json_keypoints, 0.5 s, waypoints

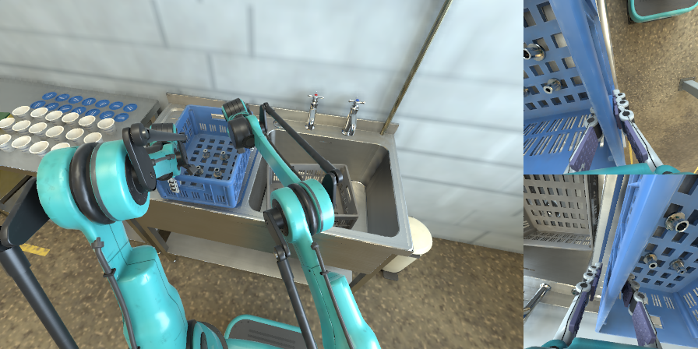R 735 239 121, 36 1 -93, -5 100 -1, 34. L 498 433 107, 1 14 -99, -100 -5 -1, 10. Camera 51 20 827, 61 14 -78, 22 -98 0
{"right": {"points": [691.8, 237.0, 232.7, 736.7, 211.8, 121.0, 733.8, 265.5, 120.7]}, "left": {"points": [497.1, 416.0, 226.0, 483.1, 432.3, 107.0, 512.8, 433.8, 107.5]}}

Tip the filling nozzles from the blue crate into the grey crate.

{"right": {"points": [692.8, 237.2, 228.8, 736.8, 228.8, 117.1, 735.7, 248.8, 116.9]}, "left": {"points": [499.7, 416.8, 227.5, 487.0, 432.5, 108.8, 507.0, 433.5, 108.5]}}
